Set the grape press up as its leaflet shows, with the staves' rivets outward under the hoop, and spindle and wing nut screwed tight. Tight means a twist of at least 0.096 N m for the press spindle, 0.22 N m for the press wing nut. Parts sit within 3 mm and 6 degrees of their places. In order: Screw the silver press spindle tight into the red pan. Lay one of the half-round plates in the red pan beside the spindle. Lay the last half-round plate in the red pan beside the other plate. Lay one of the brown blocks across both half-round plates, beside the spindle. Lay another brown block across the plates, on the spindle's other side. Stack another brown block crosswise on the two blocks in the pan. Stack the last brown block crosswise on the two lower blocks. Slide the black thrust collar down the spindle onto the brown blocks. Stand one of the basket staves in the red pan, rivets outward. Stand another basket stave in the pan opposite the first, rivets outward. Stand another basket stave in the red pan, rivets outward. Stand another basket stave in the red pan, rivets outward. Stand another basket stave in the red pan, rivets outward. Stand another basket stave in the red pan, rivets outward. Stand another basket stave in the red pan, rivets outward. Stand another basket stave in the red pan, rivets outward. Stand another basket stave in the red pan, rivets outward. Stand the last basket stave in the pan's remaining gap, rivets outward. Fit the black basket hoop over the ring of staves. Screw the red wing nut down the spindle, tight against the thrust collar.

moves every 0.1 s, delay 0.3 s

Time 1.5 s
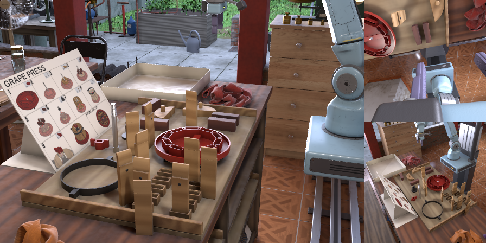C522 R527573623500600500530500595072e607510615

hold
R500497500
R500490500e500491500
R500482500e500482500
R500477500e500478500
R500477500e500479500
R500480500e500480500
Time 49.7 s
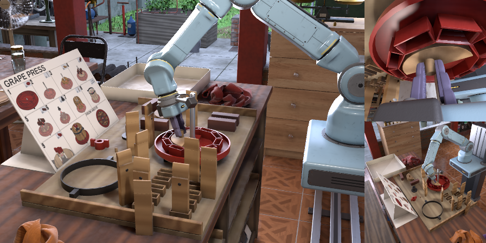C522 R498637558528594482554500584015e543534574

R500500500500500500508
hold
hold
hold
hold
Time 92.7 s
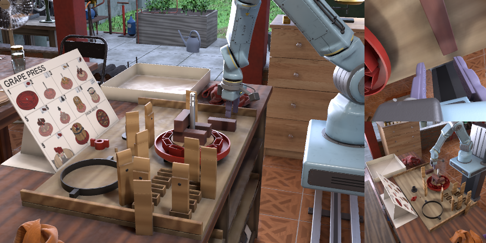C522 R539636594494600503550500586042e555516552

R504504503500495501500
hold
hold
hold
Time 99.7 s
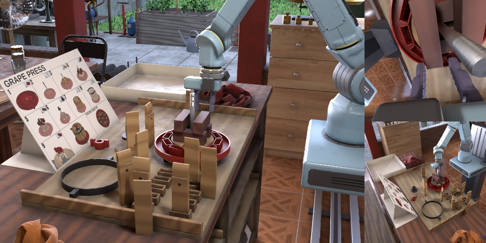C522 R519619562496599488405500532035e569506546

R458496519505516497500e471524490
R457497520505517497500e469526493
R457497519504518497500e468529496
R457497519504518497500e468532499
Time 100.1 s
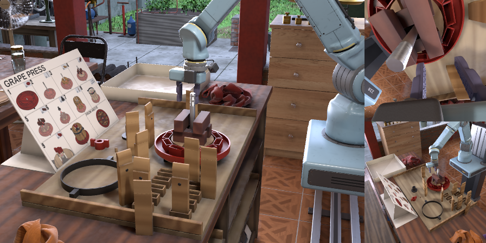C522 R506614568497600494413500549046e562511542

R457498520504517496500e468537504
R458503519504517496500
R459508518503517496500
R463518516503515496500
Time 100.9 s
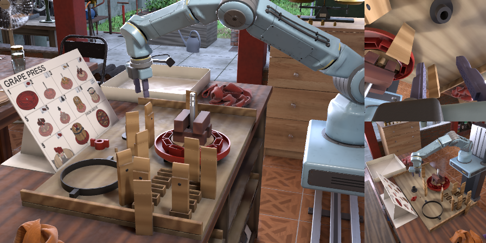C522 R469616585510599505449500586046e534544546

R499528500500500501500e495516496
R500514499e498506498
R500504500
R500500500
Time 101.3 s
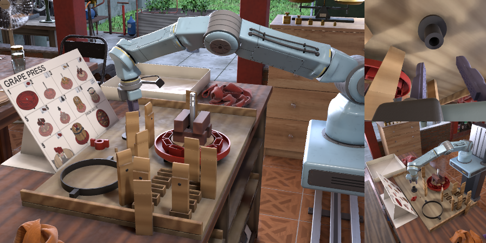C522 R463634588513599505456501590046e526561550

hold
R500501500
R496504498
R492509497501500499500
R492515497
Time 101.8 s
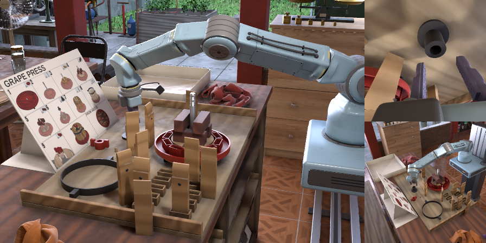C522 R462638587512599506456500590046e526562550

R494518498
R497516498
R498512499
R499506501
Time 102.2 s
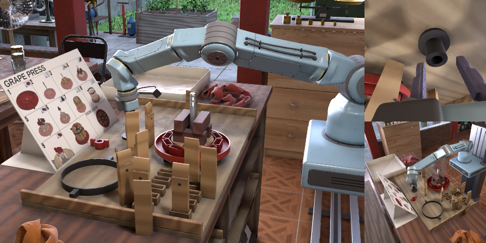C522 R460641587513599507456500590046e524567551

R499502502
hold
hold
R500500501500500500460
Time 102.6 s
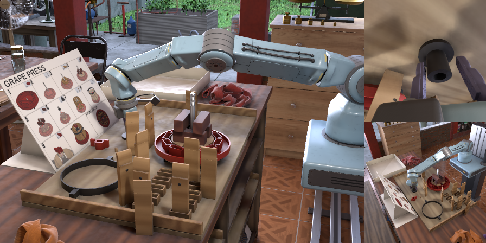C522 R459647586513599507456500590046e524572551

R500500501500500500460
R500500500500500500460
R500500500500500500467
hold
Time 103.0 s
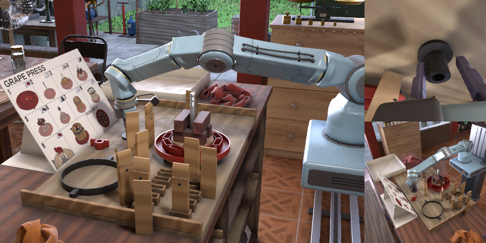C522 R459647586513599506456500590046e523572552

hold
hold
hold
R500490500
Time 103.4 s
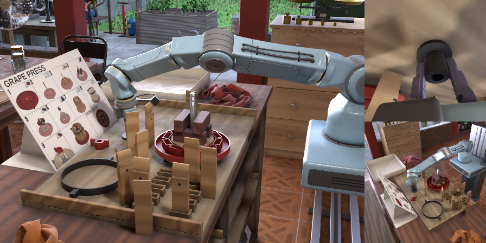C522 R459647587513599506456500590031e523572552

R500477500
R500463500
R500454499
R501449498
R505449497
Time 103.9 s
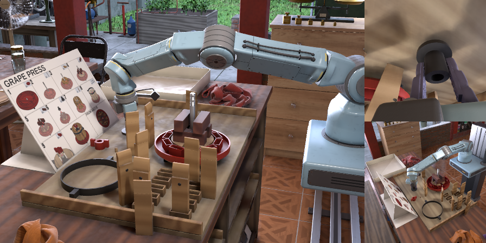C522 R459643587513599506456500590031e524569552

R513454492e512467486
R520456486
R528463480
R533469478
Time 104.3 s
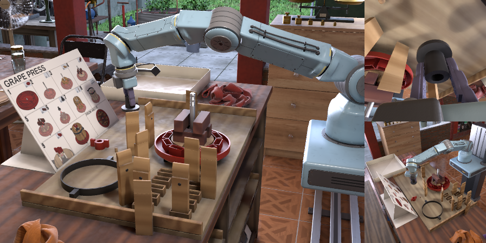C522 R461620586512599506456500590031e528557552

R536476476
R538479474e531463471
R540482474e533466472
R540483473e534467476
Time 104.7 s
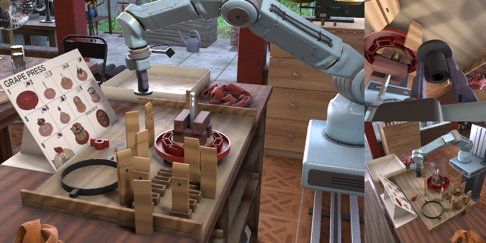C522 R471606578512599506456500590031e537538541

R540484473e536469479
R540485473
R539490474
R536495476
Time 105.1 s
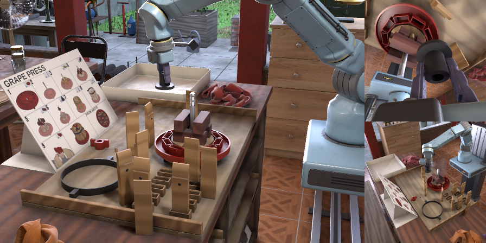C522 R491597565512599506456500590031e552522529

R525504483
R514510490
R505508496
hold
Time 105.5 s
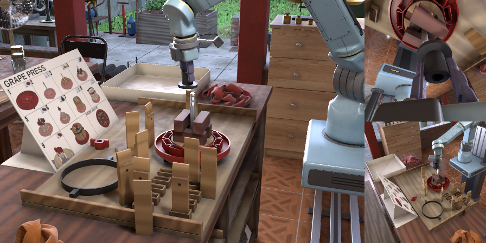C522 R506593556512599506456500590031e568511523

hold
hold
R500504500
R500508501
R499509501e495505496
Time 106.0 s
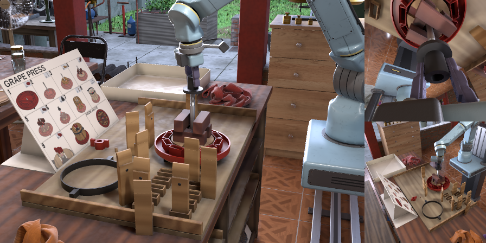C522 R509596553513599506456500590031e570510522

R500507500e496504496
R500504499e499502498
R500501500500501501500e500501499
hold
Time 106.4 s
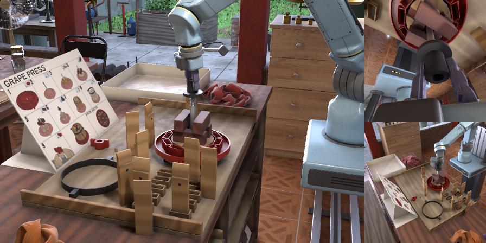C522 R509600554513599506456500590031e569511521

R501499500500500500500
R501500500
R500509500
R500519500
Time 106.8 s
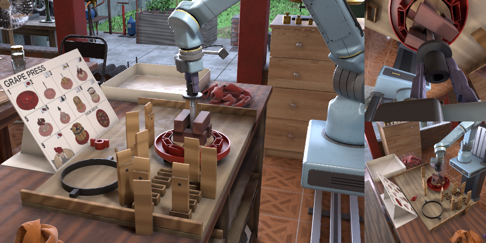C522 R509601553512599506457500590031e568512520

R499525500
R500526500
R500521501
R500515500
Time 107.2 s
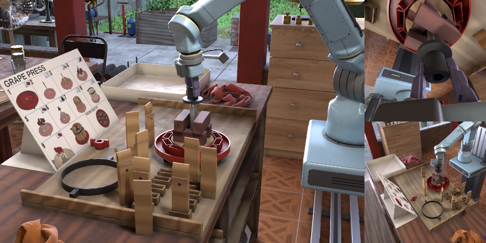C522 R509605553513599506457500590031e566514520

hold
R501501500
hold
R500500500
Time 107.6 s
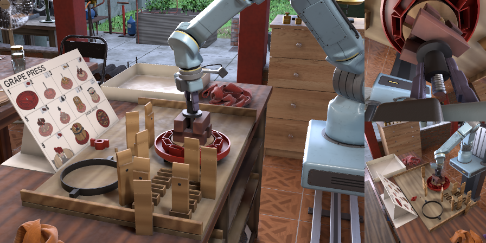C522 R509615553512599506456500590031e562518519

R500501500500500500510
R500501500500500500508
hold
hold
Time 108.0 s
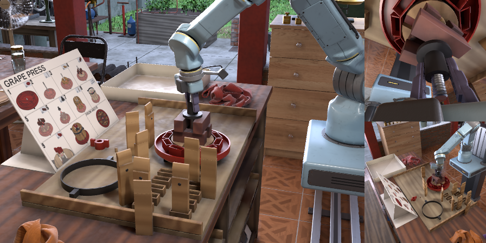C522 R509615553512599506457500590031e562518519

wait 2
R500497500
R500494499
R500491499
R500490500e505497498
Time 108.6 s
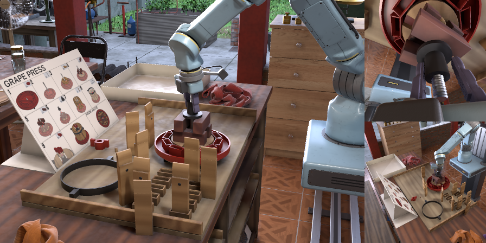C522 R509616553512599506457500590039e561518519

R500486500e506495498
R500480499e509492501
R499471500e512489504
R495467501500500500484e511490506
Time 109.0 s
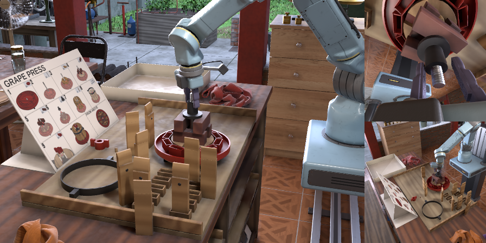C522 R509611553512599506457500590039e563516519

R483474501500501500500e499499505
R471488502499502500500e484510504
R460504503499502501500e471522504
R454514504499502501500e463530505
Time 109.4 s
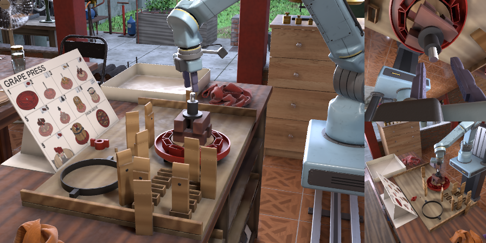C522 R508599553512599506457500590034e568512520

R452519504500503501500e461535507
R452521504500503501500e462537509
R454522504499502501500e464539511
R458522503499502502500
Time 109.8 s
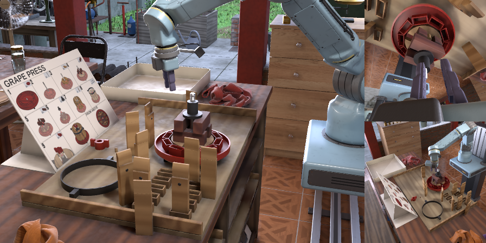C522 R490601554511599505460500592023e557521522

R469522502
R482518501499501501500
R492510501
R498503501
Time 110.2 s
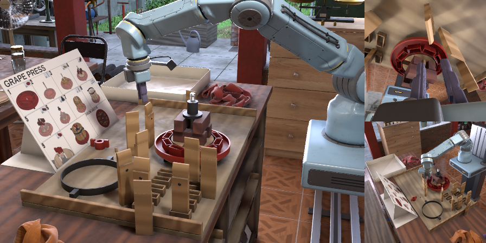C522 R471610556510599504463500593023e541537526

hold
hold
R495506498501501500500
R491512497
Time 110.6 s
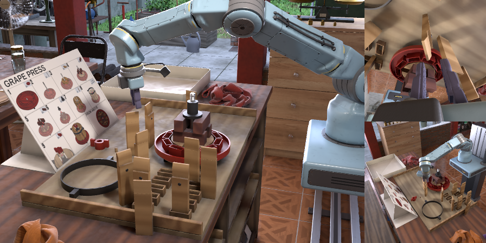C522 R467614556510599503463501593023e537543529

R491518497
R494520498
R497517498
R498513499
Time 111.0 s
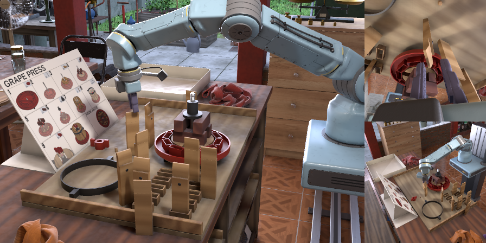C522 R465617555510599504464500593023e536545528

R499506501
hold
R500500501
R500500501500500500477
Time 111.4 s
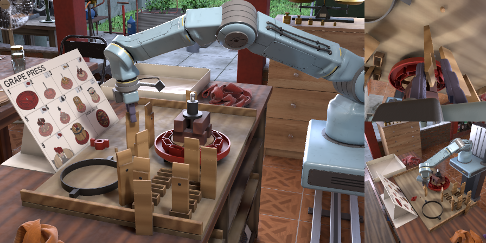C522 R463624555510599504464500593023e533550529

hold
hold
hold
hold
hold
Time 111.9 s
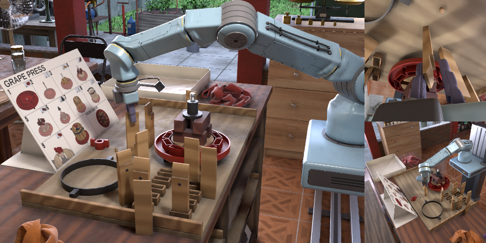C522 R463624555510599504464500593017e533550529

hold
hold
R502491500500499500500
R505481501500495500500
R513472504500487500500
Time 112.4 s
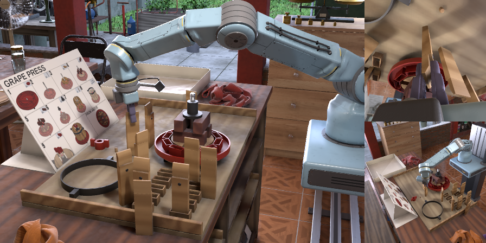C522 R463624555510599504464500593008e533550529

R522470506500479500500e520466496
R528472507500474500500
R530478507500472500500
R530483508500471500500
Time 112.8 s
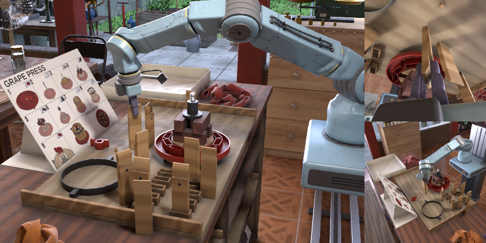C522 R466617556509599505455500589008e536544529

R530486508501471500500
R528492506501473500500
R524499505500477499500
R516507504500485499500
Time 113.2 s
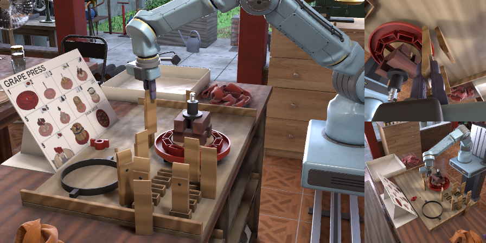C522 R479607560506600508422500563008e548527530

R508511502500492500500e502499499
R503508501
hold
R500500501
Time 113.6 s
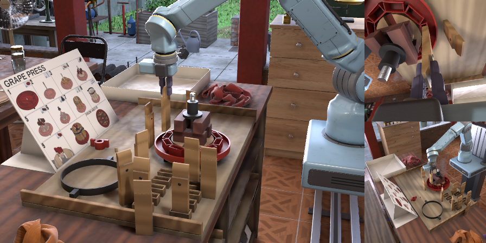C522 R489606562503599510406500534008e556518533

hold
hold
hold
R500505500
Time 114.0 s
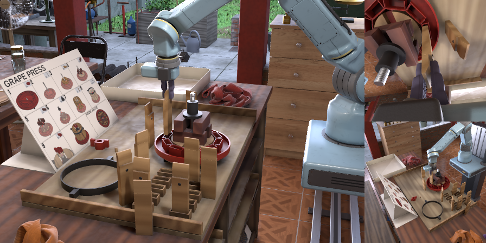C522 R490608562503599510405500531008e556518532

R500511500499499500500
R500514500
R500514501
R500513500
R500511500
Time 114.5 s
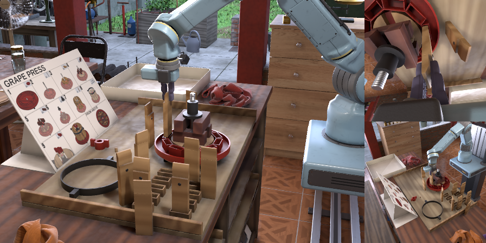C522 R490611562503599510405500530008e555519532

hold
hold
R500501500
hold
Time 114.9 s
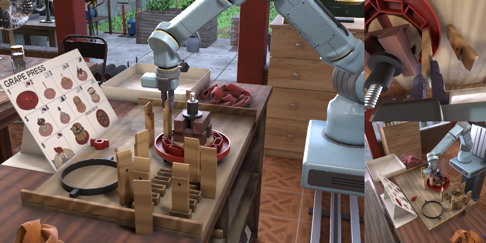C522 R490616562503600509405500530008e552521532

R500501500500500500510
R500501500500500500508
hold
hold
hold
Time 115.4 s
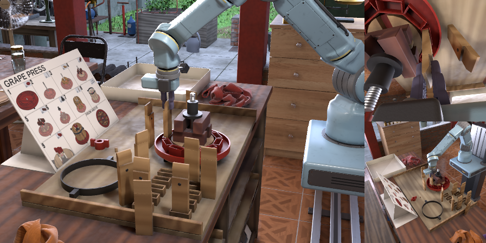C522 R490617562503599510405500530014e552521532

hold
R501497500
R501494500
R501492500
R500490500
R500487500
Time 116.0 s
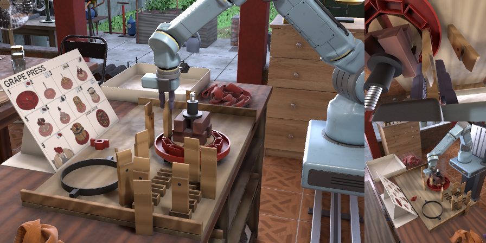C522 R490616562503600510405500530016e552521532

R500484500
R499482501
R496482504500500500507
R489491512500501500500e493505504
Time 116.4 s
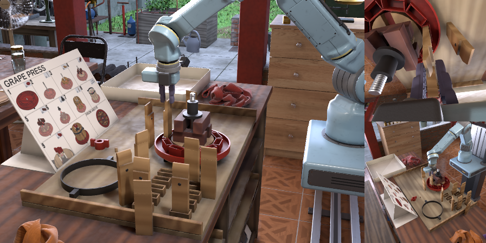C522 R491611562503600510405500530016e555519533

R481500519
R475511524500502499500
R474517527
R480519521500501500500
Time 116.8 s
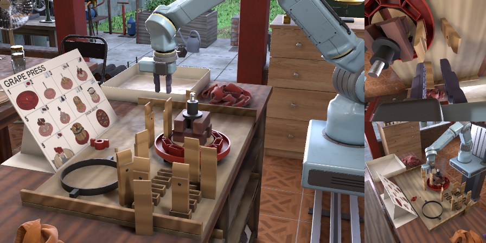C522 R487605566503599510405500531023e555518534

R489516512
R496509504
hold
hold
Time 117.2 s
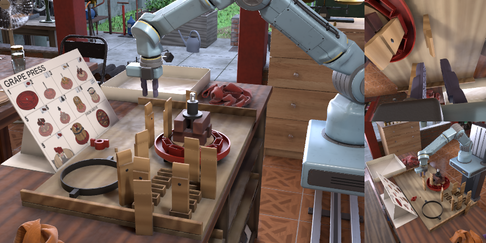C522 R478611575504599510406501533023e545528541

hold
R498505496500501500500
R497511492
R497517491
R497519493
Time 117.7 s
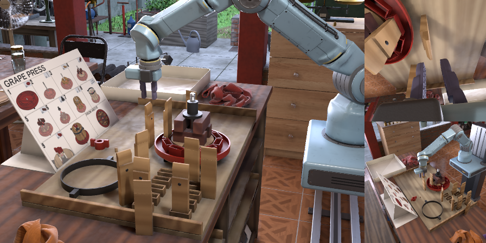C522 R477614576504599510406500533023e543530541

R498517496
R499512499e496507495
R499506500e497505496
R498502500
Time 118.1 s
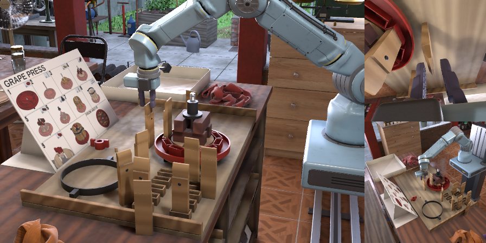C522 R476620573504599510406500534023e541533540

hold
R500500501
R500500500500500500477
hold
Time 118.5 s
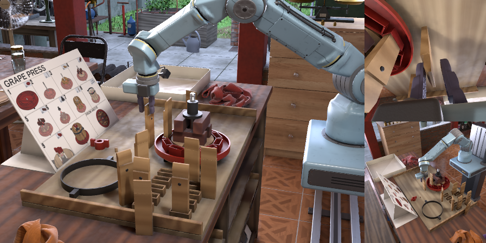C522 R475624573504599510406500534023e539535539

R500500500
hold
hold
hold
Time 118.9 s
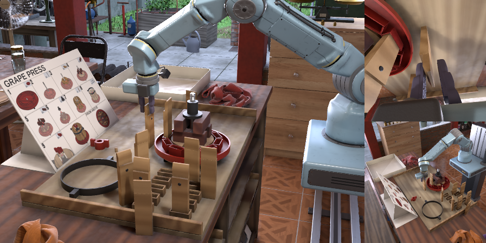C522 R475624573504599510406500534013e539535539

hold
hold
R500489500
R500476500
R500461500
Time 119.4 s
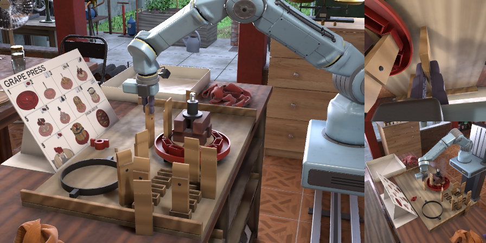C522 R475624573504599510406500534008e539535539

R500452500
R500448500
R501446500e514483500
R505447498e515483499
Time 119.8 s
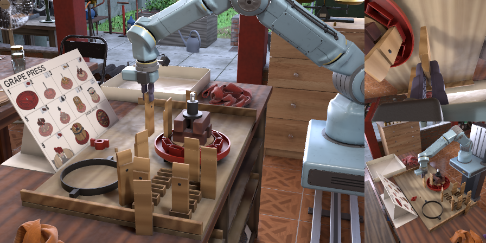C522 R475611573504599510406500534008e542531540

R510449495500500500500e519481500
R518453493e524477497
R527457489
R536467484500499500500
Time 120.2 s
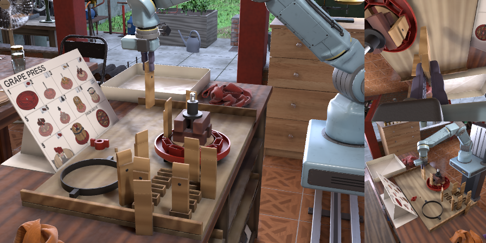C522 R476588572503599510406500534008e549523540

R543477481
R546488480500499499500
R549496479
R549505479500499499500
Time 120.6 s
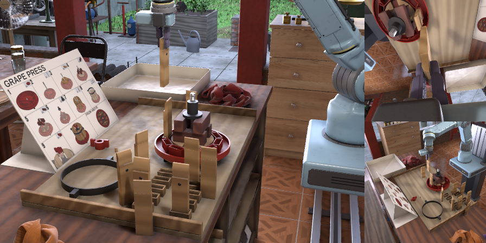C522 R490571567502600510406499533008e563510538

R548514479500499500500e543482500
R542525481500499500500
R535535484
R526544489
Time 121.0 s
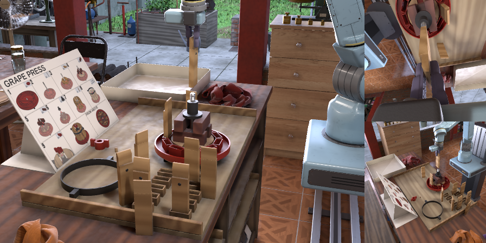C522 R508570559503600509405500532008e584499537

R517548493
R509551496
R503548498
R501539499
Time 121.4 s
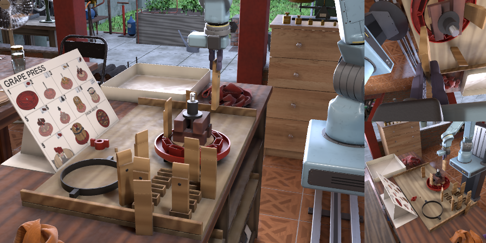C522 R525587552503600509405500531008e593495537

R500527500e483509490
R500513500
R500503500
hold
